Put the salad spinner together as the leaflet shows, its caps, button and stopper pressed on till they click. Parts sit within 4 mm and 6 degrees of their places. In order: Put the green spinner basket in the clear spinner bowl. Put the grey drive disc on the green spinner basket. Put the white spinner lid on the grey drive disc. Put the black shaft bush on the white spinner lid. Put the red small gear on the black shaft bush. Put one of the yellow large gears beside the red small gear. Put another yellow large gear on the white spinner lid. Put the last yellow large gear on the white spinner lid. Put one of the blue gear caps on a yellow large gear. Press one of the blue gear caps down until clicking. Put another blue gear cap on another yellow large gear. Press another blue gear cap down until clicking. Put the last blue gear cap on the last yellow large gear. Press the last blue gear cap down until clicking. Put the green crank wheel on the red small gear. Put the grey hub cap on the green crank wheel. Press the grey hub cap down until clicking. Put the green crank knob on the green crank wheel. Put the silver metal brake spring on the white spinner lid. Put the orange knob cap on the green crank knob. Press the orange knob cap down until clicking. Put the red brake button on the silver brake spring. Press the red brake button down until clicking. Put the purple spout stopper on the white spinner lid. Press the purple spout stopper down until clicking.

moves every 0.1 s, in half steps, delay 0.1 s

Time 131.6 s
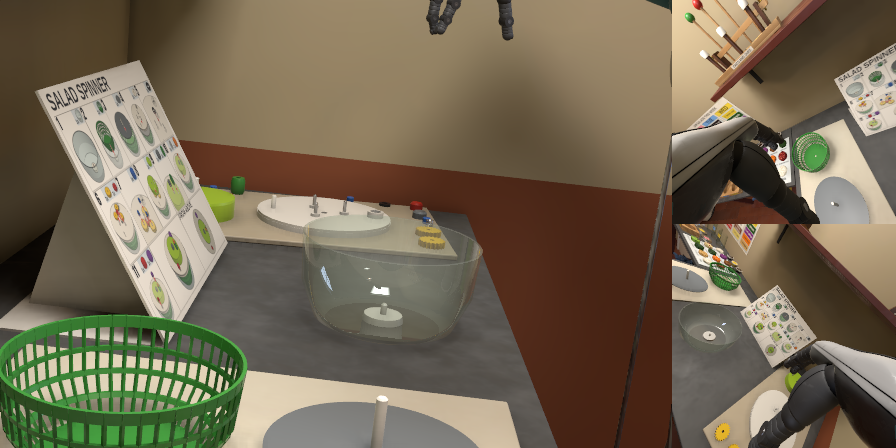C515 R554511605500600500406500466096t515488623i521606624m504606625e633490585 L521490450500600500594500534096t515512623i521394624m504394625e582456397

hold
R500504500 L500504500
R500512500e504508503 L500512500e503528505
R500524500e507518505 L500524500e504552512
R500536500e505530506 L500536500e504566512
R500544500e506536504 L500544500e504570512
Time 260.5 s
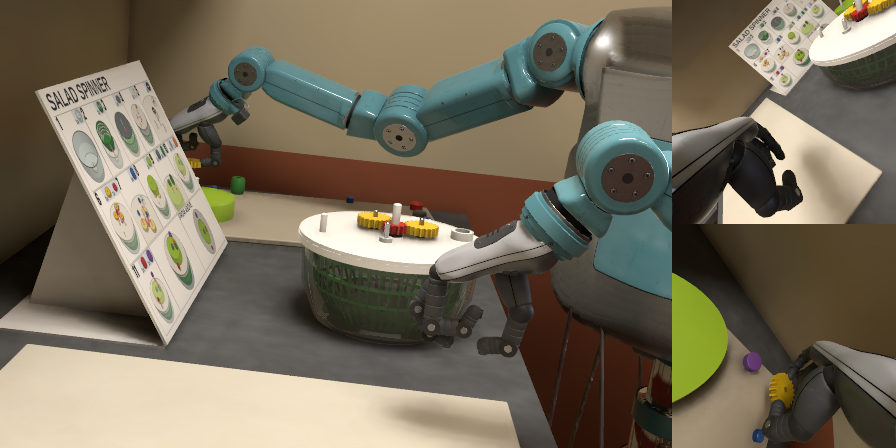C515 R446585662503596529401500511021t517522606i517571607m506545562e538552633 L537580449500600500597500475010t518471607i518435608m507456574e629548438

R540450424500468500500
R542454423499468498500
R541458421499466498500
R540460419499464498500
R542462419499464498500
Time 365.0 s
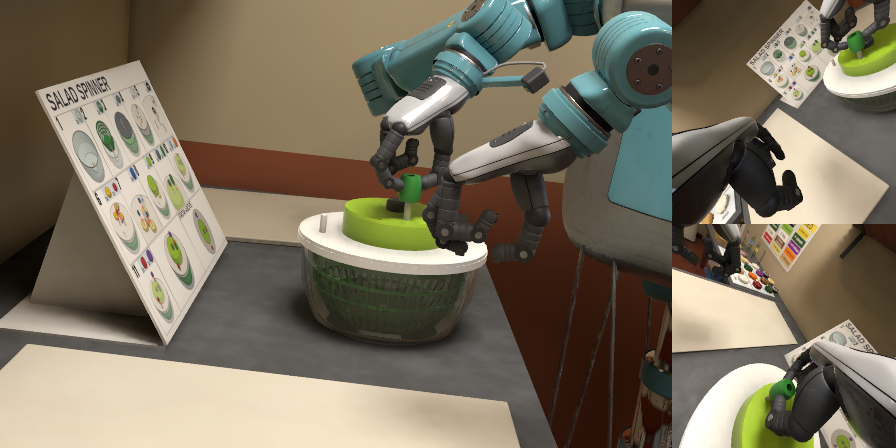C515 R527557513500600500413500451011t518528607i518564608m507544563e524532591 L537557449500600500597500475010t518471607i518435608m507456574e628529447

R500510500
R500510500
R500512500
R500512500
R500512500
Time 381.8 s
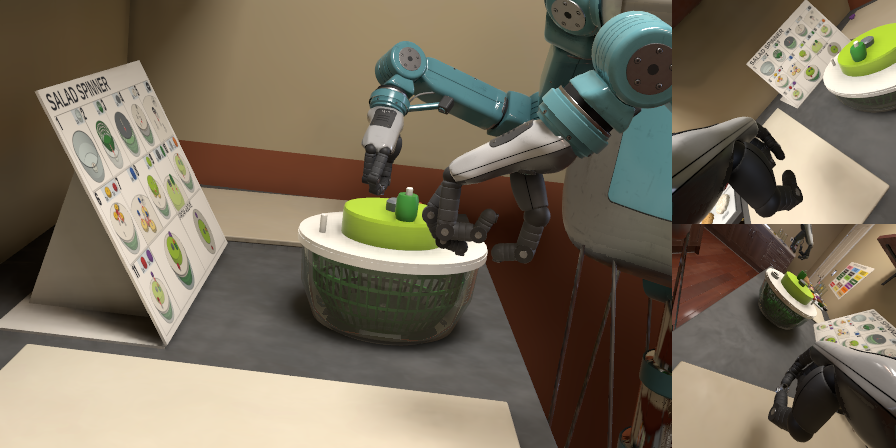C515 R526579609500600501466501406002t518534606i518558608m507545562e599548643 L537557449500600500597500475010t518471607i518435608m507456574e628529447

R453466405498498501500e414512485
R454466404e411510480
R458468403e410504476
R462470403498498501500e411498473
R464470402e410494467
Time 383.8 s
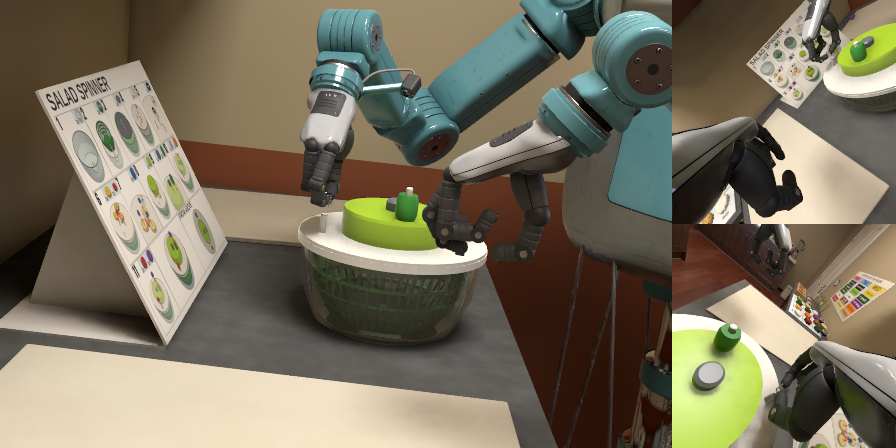C515 R503565519500600501471501404002t518534606i518558608m507545562e538549598 L537557449500600500597500475010t518471607i518435608m507456574e628529447

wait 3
R500502500
R500506500
R501510502500498500500
R501510502
R500508500
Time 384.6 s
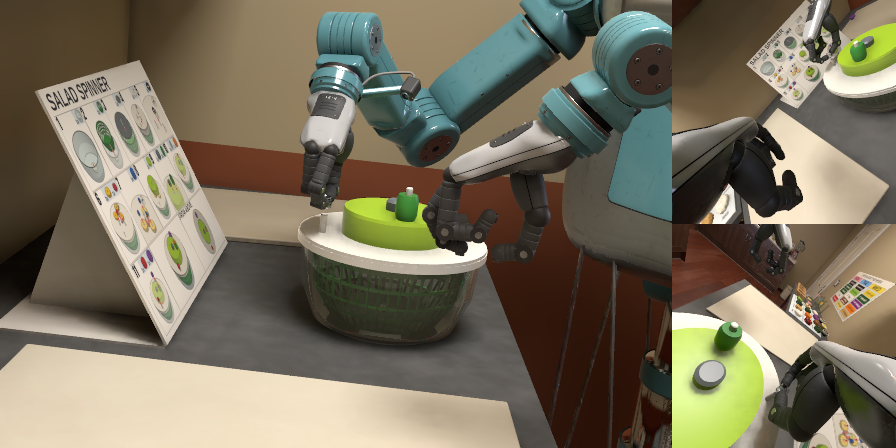C515 R503566519500600500471500404002t518534606i518558608m507545562e539549598 L537557449500600500597500475010t518471607i518435608m507456574e628529447

R500508500
R500510500
R500510500t500504499i501493496
R500512500
R500512500
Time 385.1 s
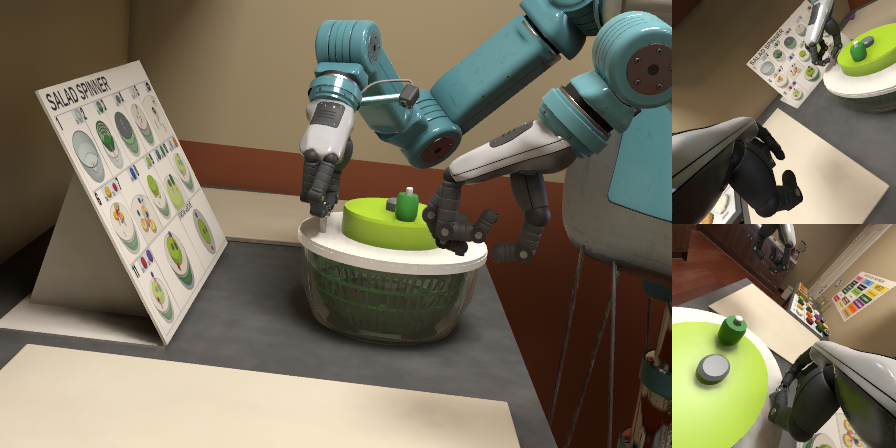C515 R503568519500600500472500404002t517534606i518557608m507545562e540550599 L537557449500600500597500475010t518471607i518435608m507456574e628529447

R500510500
R500510500
R500510500
R500510500
R500510500
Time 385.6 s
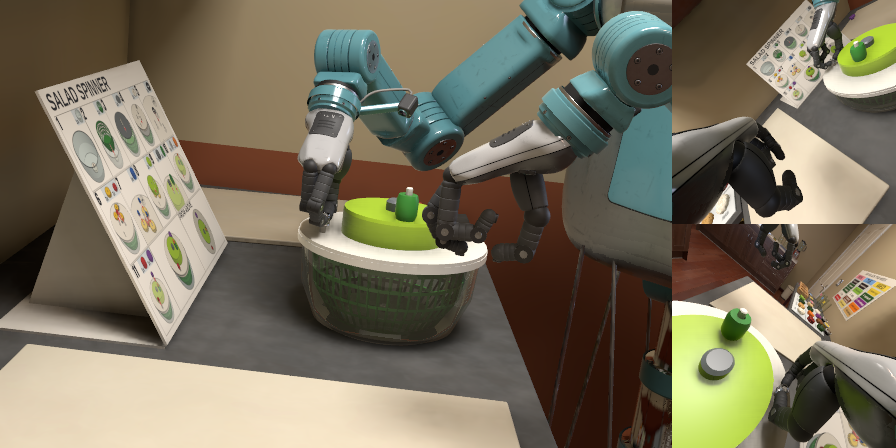C515 R503571519500600500472500404003t517534606i518557608m507545562e540551599 L537557449500600500597500475010t518471607i518435608m507456574e628529447

R500510500
R500508500
hold
hold
hold
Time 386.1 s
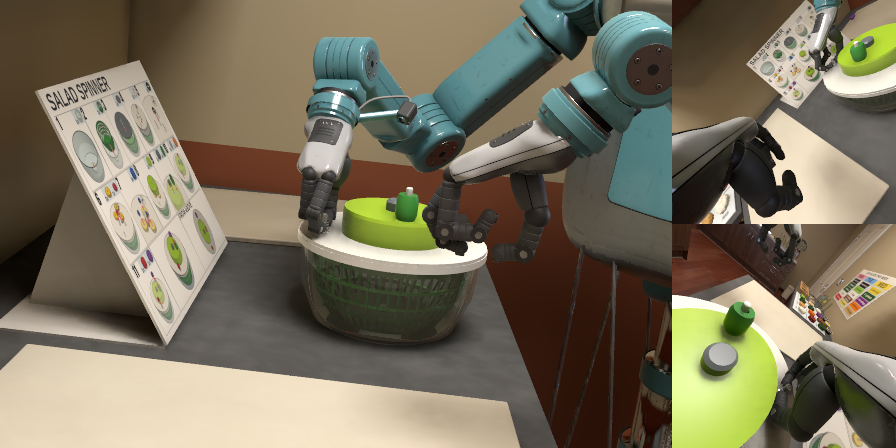C515 R503573519500600500472500404003t517534606i518557608m507545562e541551600 L537557449500600500597500475010t518471607i518435608m507456574e628529447

R500502500t500502499i501497498
Rt500500499i500499500
Rt500499500i500501500
R500502500t500498500i500502500
Rt500497500i500502499
Rt500496501i500503500
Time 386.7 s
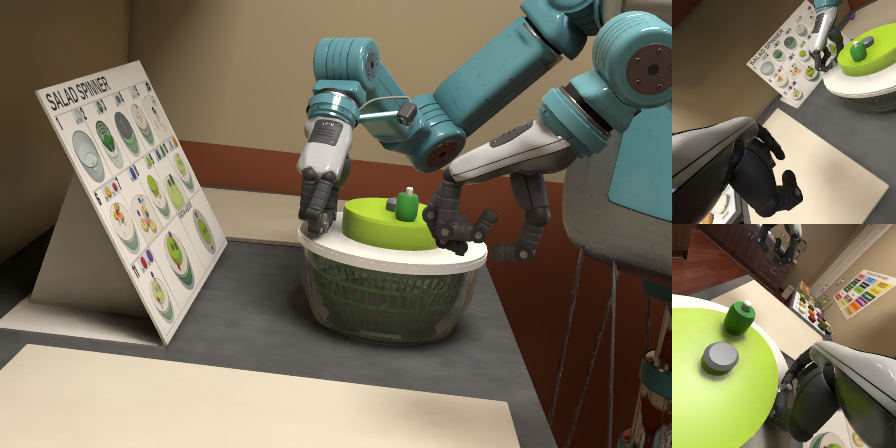C515 R503573519500600500472500404005t517532606i518559608m507545562e541551600 L537557449500600500597500475010t518471607i518435608m507456574e628529447

Rt500492502i499509500m500499504
R500498500t500495500m500498507
R500488500i499506500m500499509
R501474502m499499507
R504458507m499500505
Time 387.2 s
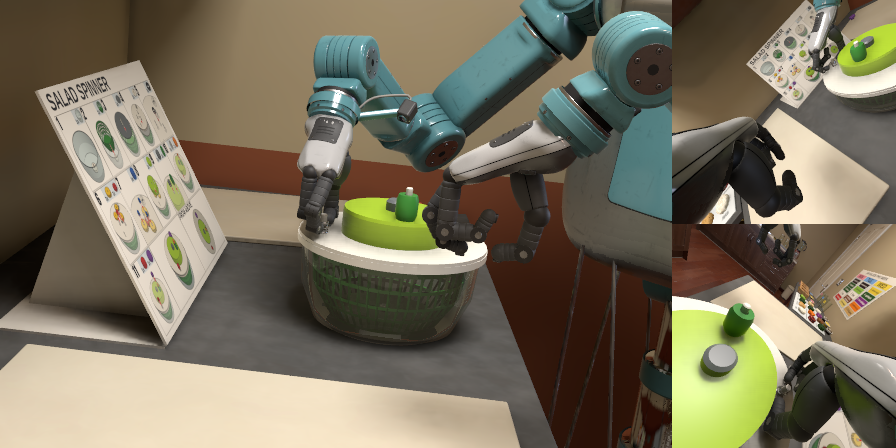C515 R503572519500600500472500404015t517525607i517568608m507543570e541551600 L537557449500600500597500475010t518471607i518435608m507456574e628529447

R508446521498502501500
R515442548497508499500
R520446575496516497500e513496556
R521458595496522496500e525500572
R518472603496524496500e536500580
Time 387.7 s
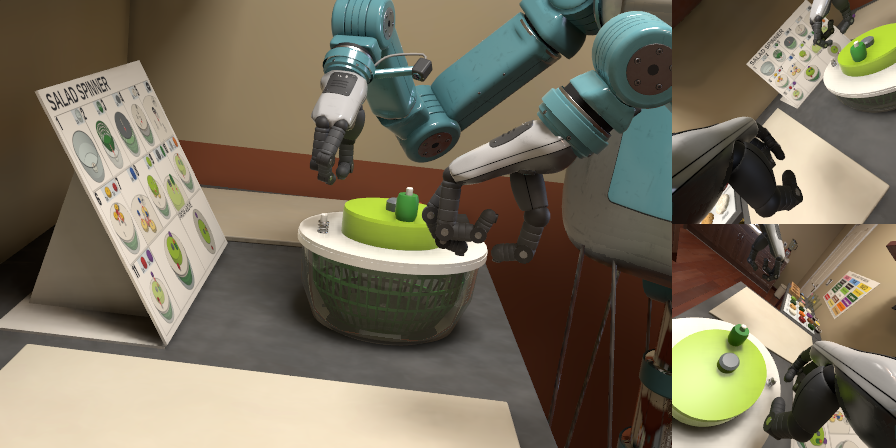C515 R506558531501600498464498407016t517525606i517568608m506543574e540549606 L537557449500600500597500475010t518471607i518435608m507456574e628529447

R511484606497524495500e546500582
R503490608497524495500e554500576
R495494610496526496500e560504566
R486500610496528496500e561508555
R476504608495528494500e556508541
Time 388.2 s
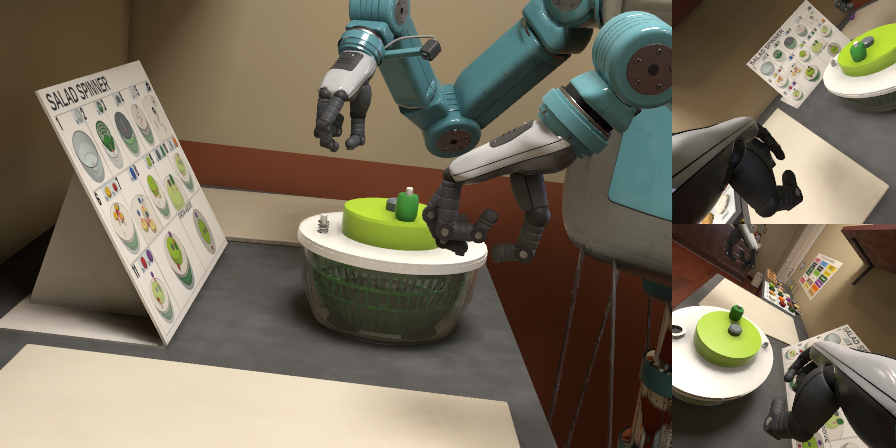C515 R508555556503600493447496416016t517525606i517568608m506543574e553549626 L537557449500600500597500475010t518471607i518435608m507456574e628529447

R466508606495528494500e548506529
R455512603496528496500e537504520
R448516598497528495500
R437518589497528495500
R429520581496528496500
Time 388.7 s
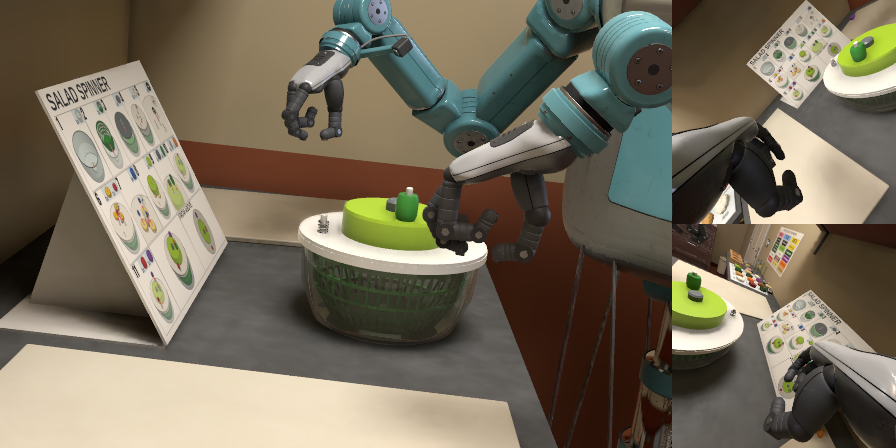C515 R497557584506599486425495433016t517525606i517568608m506543574e564551633 L537557449500600500597500475010t518471607i518435608m507456574e628529447

R420524572496530496500
R416528564496530496500
R410530556496528497500
R407534547496528497500
R404538537496528497500
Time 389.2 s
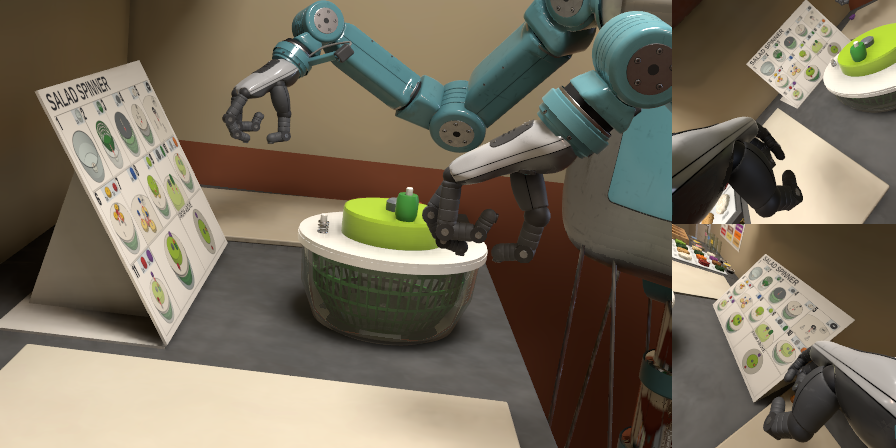C515 R475564601506598480411496454016t517525606i517568608m506543574e558548633 L537557449500600500597500475010t518471607i518435608m507456574e628529447

R403544530495528498500
R404550523495528498500
R410556516496526497500
R424564509496526497500
R439566504496524497500
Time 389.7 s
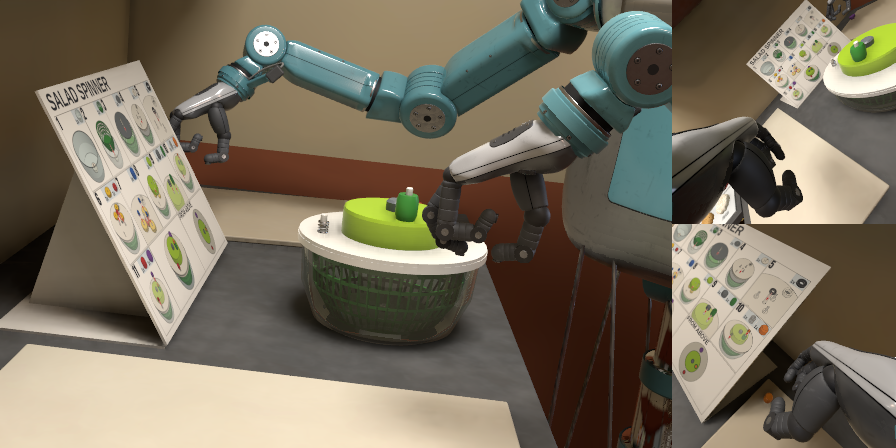C515 R452576608504596474403498477016t517525606i517568608m506543574e545542627 L537557449500600500597500476010t518471607i518435608m507456574e628529447

R462560501496524497500
R479546499497522499500
R492526497
R497508499500506500500
hold
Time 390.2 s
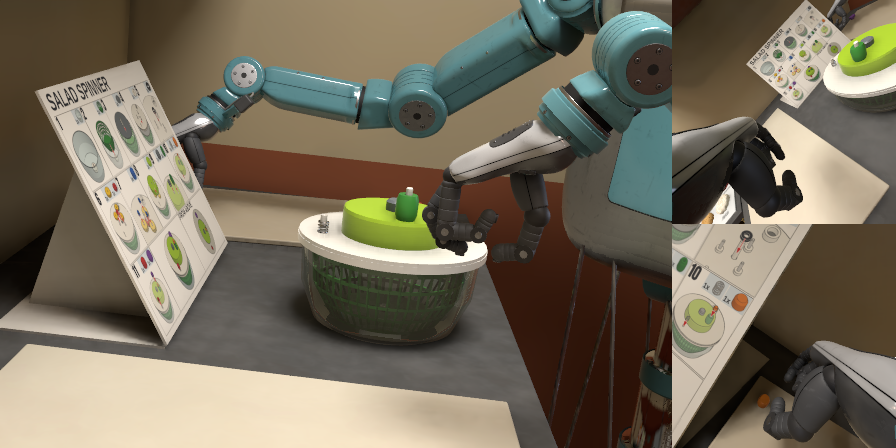C515 R445587608502595470400500493016t517525606i517568608m506543574e539542620 L537557449500600500597500475010t518471607i518435608m507456574e628529447

hold
hold
R501522493
R500544487
R501550484
R500542487
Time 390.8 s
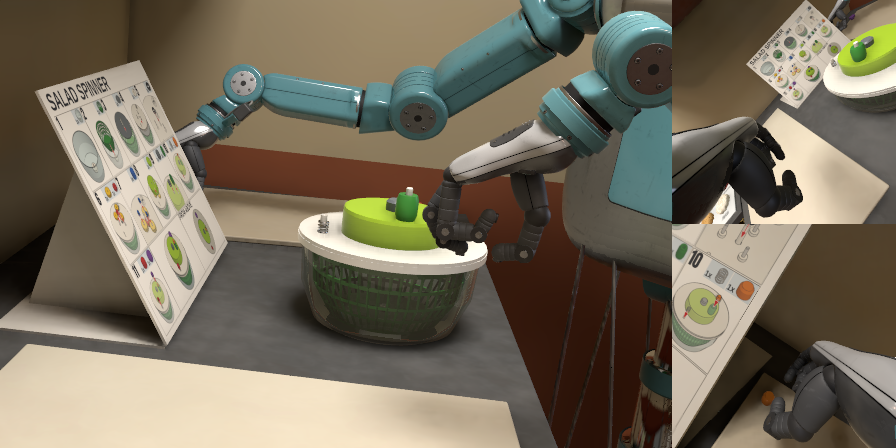C515 R445592607502595470400500494016t517525606i517568608m506543574e539543618 L537557449500600500597500475010t518471607i518435608m507456574e628529447

R502534490
R501524493
hold
hold
R500500500
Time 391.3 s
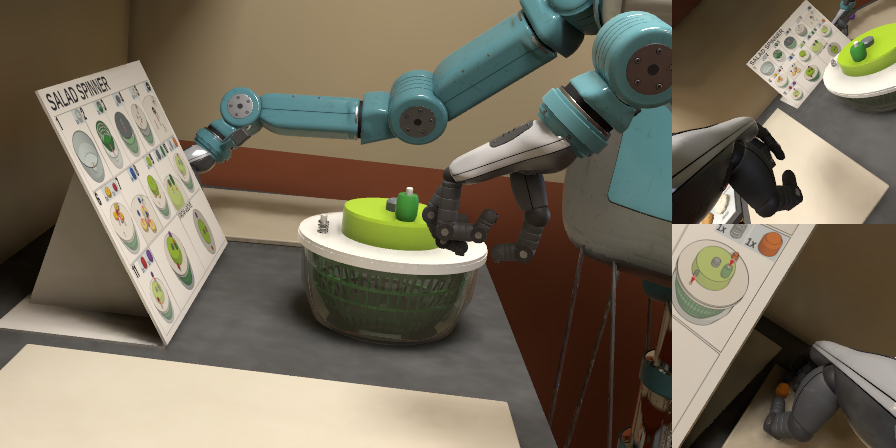C515 R445599604502595470400500494016t517525606i517568608m506543574e538544615 L537557449500600500597500475010t518471607i518435608m507456574e628529447

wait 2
Rt500505500i500495500
hold
Ri501495500
Ri501495500
Rt500501500i501495500
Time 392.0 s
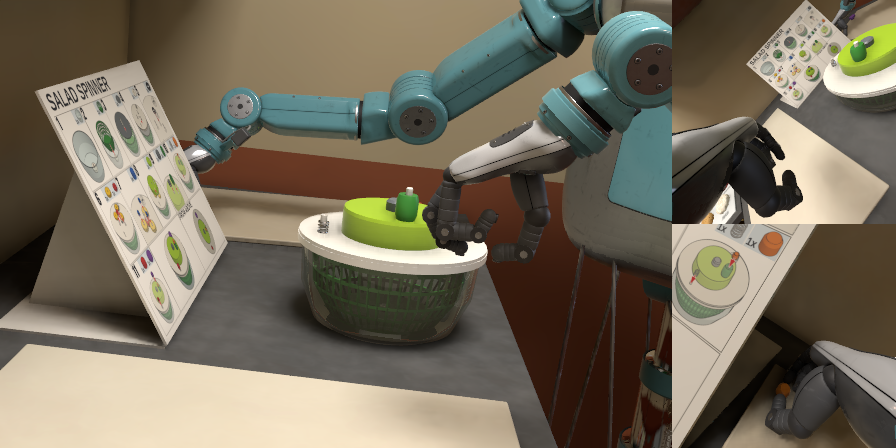C515 R445599604502596470400500494009t517530606i518564608m506543574e539544615 L537557449500600500597500475010t518471607i518435608m507456574e628529447

Rt500502500i500495500
Rt500501500i500499500
Rt500500499i500498498
Rt501503498i501496497m500500498
Rt501504498i501495497m500500497
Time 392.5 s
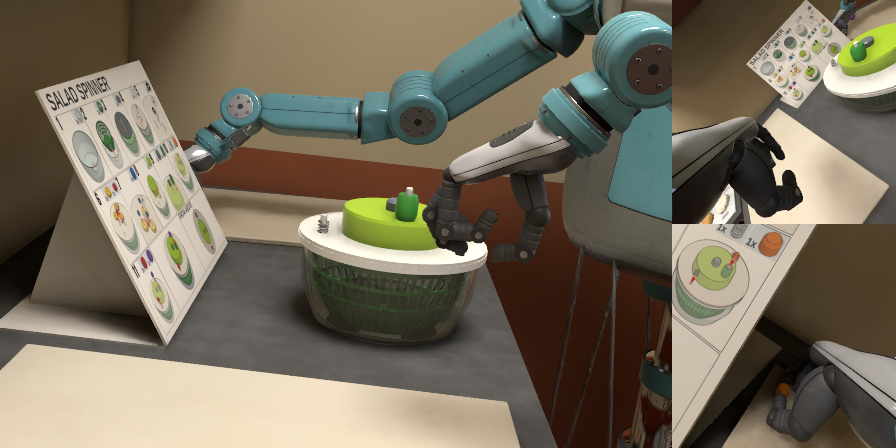C515 R445599604502596470400500494006t517530606i518560608m506543574e539544615 L537557449500600500597500475010t518471607i518435608m507456574e628529447

hold
Rt500505498i501494498m500500497
Rm500500497
Rm501500497
Rm501500497
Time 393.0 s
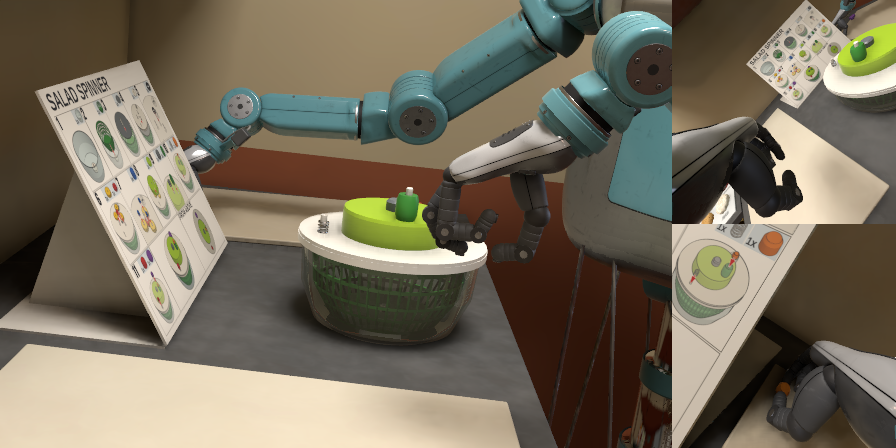C515 R445599604502596470400500494004t518532606i518560608m506543569e539544615 L537557449500600500597500475010t518471607i518435608m507456574e628529447

hold
Ri501493497m500500497
hold
R510492502
R521484505m500501498
R538476508
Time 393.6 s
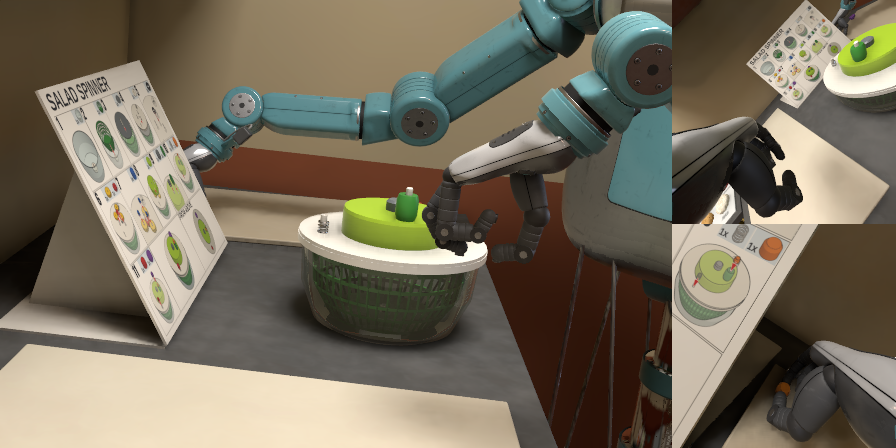C515 R445599604502596470400500494004t518532606i518560608m507543565e539544616 L537557449500600500597500475010t518471607i518435608m507456574e628529447

R551468508500498500500
R571458503500494500500
R585448495500490500500
R592444483500486500500e572524533
R589440473499484498500
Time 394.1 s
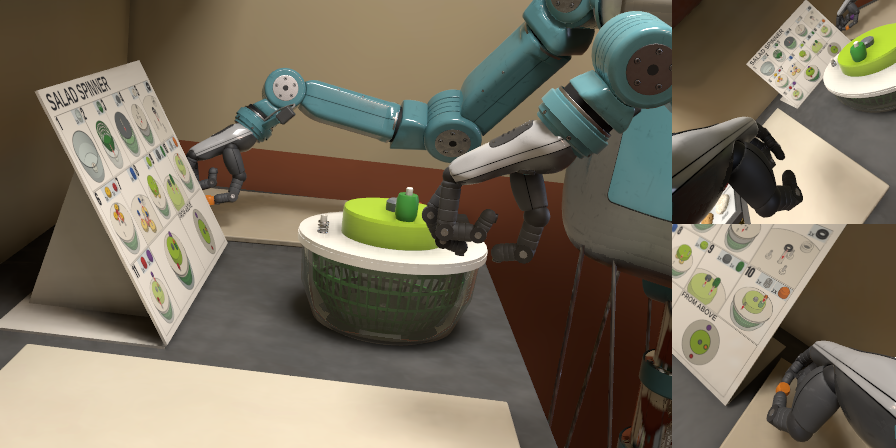C515 R461589605502596471400499491005t518532606i518560608m507544563e555551626 L537557449500600500597500475010t518471607i518435608m507456574e628529447

R584440462499484498500
R580440453499482498500
R575440444499482498500
R569440436499482498500
R563442428499482498500
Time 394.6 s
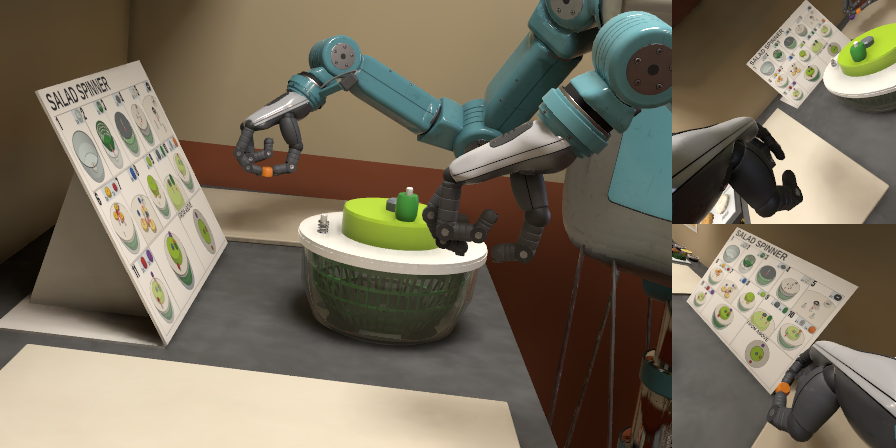C515 R484572594507596472403499475005t518532606i518560608m507544563e568554631 L537557449500600500597500475010t518471607i518435608m507456574e628529447

R556444420499482498500
R552448416497482499500
R547452411497480499500
R544458409499480498500
R542462405499482498500
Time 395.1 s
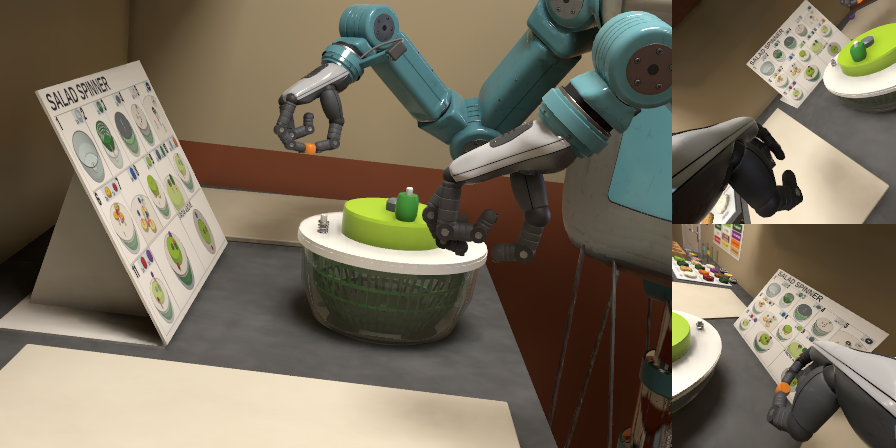C515 R497560575511596473408499461005t518532606i518560608m507544563e565554630 L537557449500600500597500475010t518471607i518435608m507456574e628529447

R543468402500482500500e453498465
R545472402500482500500
R546476401497482499500
R547482402497482499500
R550486403499482498500
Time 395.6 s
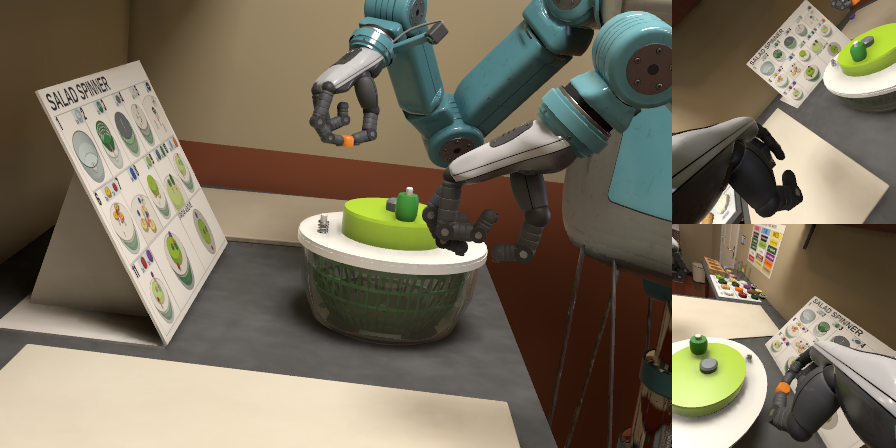C515 R511551547516596476416500446005t518532606i518560608m507544563e553552621 L537557449500600500597500475010t518471607i518435608m507456574e628529447

R552490402500482500500t499504498m500501500
R551496401498484501500e476510420
R549500402497484499500
R542506414499484498500
R530510431500484500500
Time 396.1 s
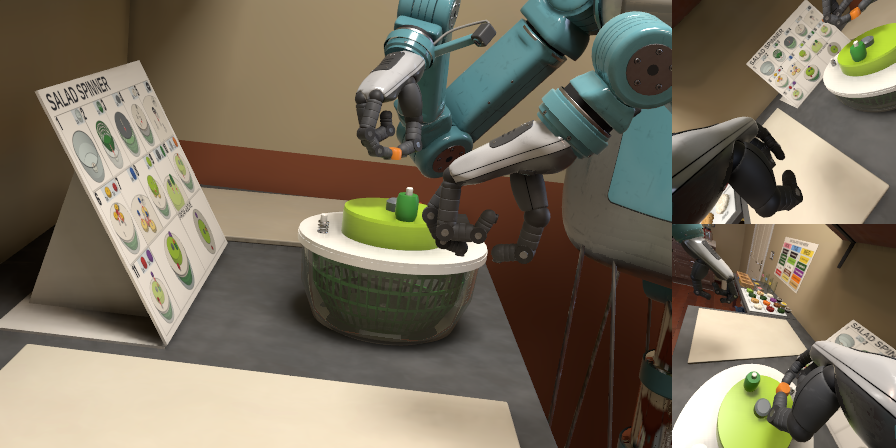C515 R524550522519596478425500434005t518533606i518560608m507545563e545554603 L537557449500600500597500475010t518471607i518435608m507456574e628530447

R518514451498484501500
R507514465498486501500
R503510483
hold
R500500500
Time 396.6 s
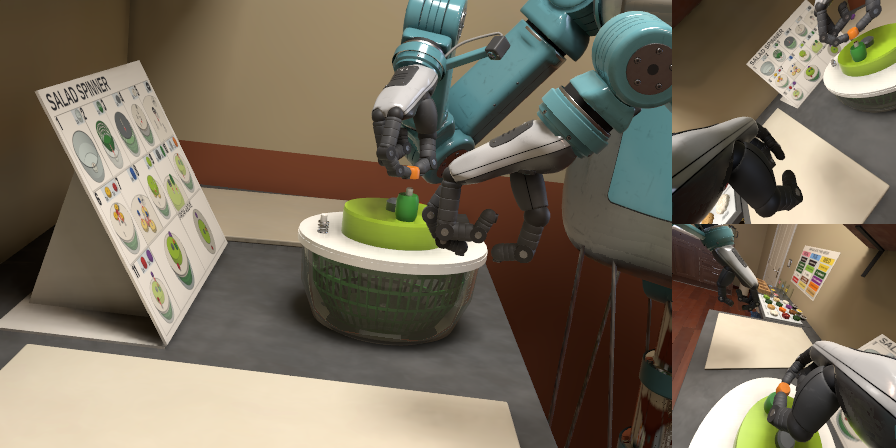C515 R527553512521596480432500426005t518533606i518560608m507545563e544554594 L537557449500600500597500475010t518471607i518435608m507456574e628529447

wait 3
R500502500
R501506502499500498500
R501508502
R500510500
R497508499
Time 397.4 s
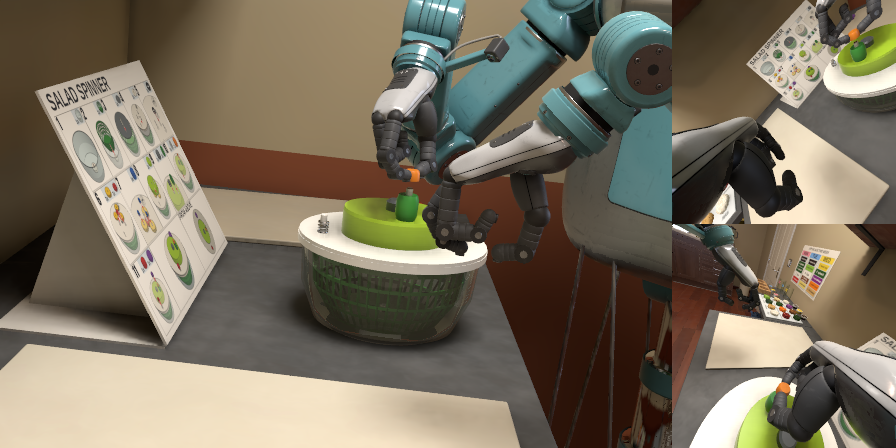C515 R527554512522596480432500426005t518533606i518560608m507545563e545555595 L537557449500600500597500475010t518471607i518435608m507456574e628529447

R500508500
R500510500
R500510500
R500510500
R500510500
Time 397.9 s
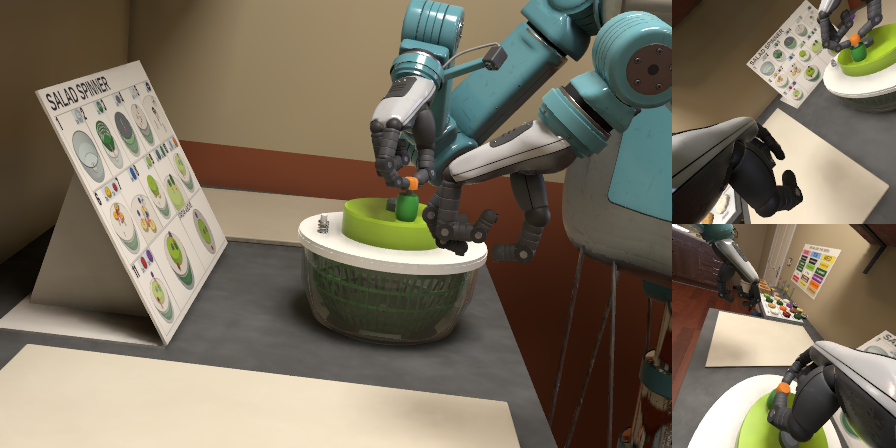C515 R527556512522595480432500426005t518533606i518560608m507545563e546555596 L537557449500600500597500475010t518471607i518435608m507456574e628529447

R500508500
hold
hold
R500500500t500503498i501494497
R500498500t500501499i500498499
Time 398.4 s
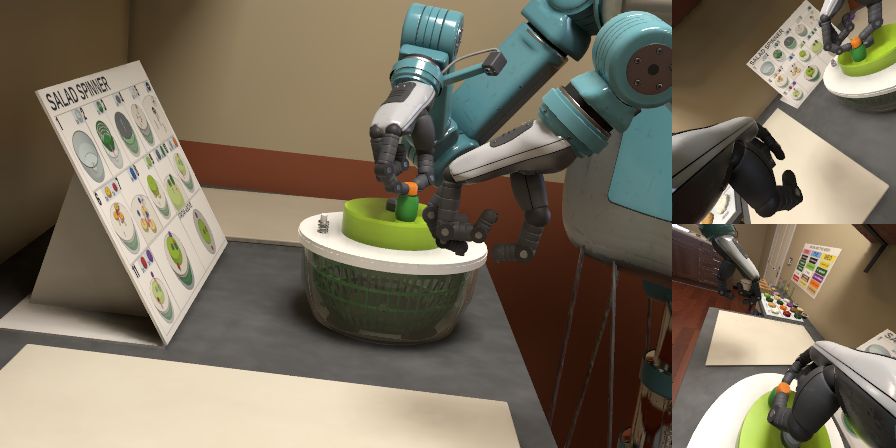C515 R527558512522595480432500426005t518533606i518560608m507545563e546556597 L537557449500600500597500475010t518471607i518435608m507456574e628529447

Rt500499500i500501500
Rt500498500
Rt500497500i500502500
Rt500497500i500502499
R500494500t499494500i499507499m500499502
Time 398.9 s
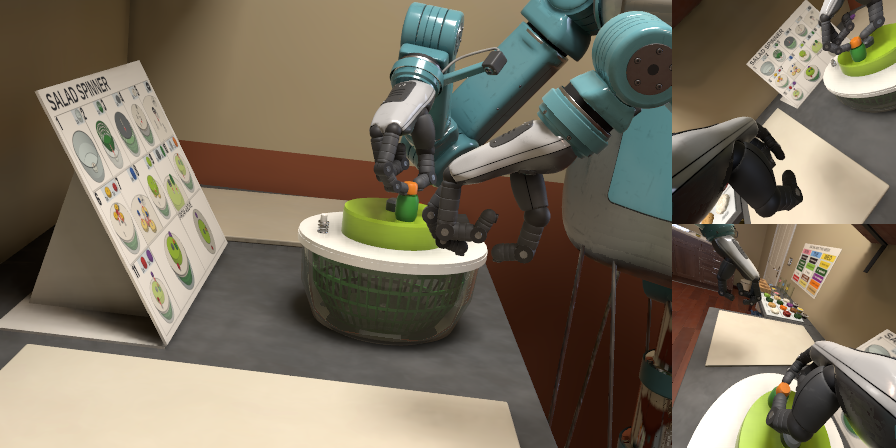C515 R527557512522595480432500426009t518530606i518562608m507545563e546556596 L537557449500600500597500475010t518471607i518435608m507456574e628529447

R499488498t499492501i499509499m500499505
R497480495508500507500t499494500m500498507
R495478489514500515500m500499507
R488482481519500520500m500500506
R485492479520500521500
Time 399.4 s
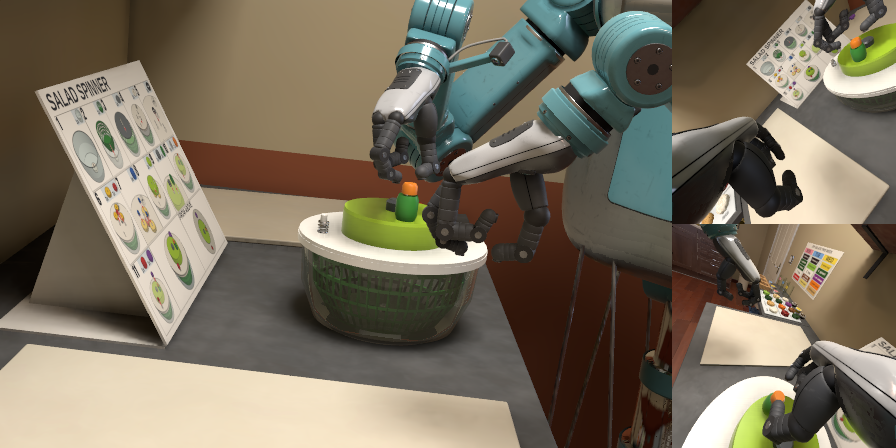C515 R526553511515598486432500426020t517522606i517571607m507543571e543553593 L537557449500600500597500475010t518471607i518435608m507456574e628529447

R486500480520500521500
R493506486516500519500
R496508493510500511500
R498510496
R500514500
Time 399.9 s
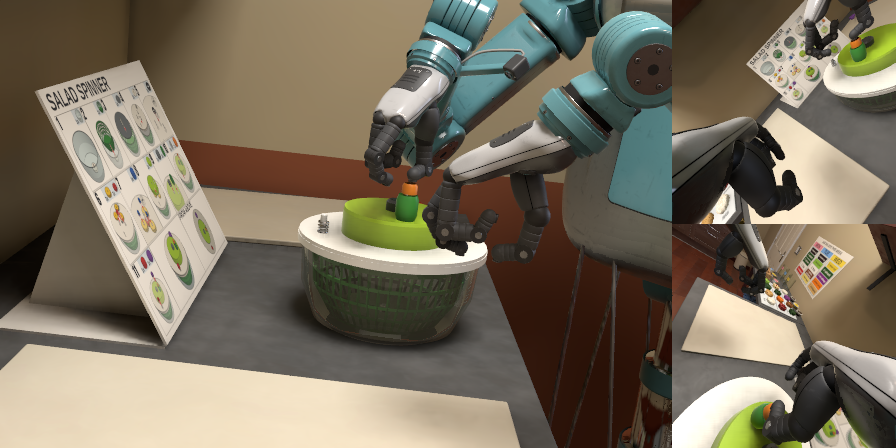C515 R523554508501600500432500426021t517522606i517571607m507544574e538549585 L537557449500600500597500475010t518471607i518435608m507456574e628529447

R501516502m499500501
R501520502
R501526502
R501532502
R499534503t502498503
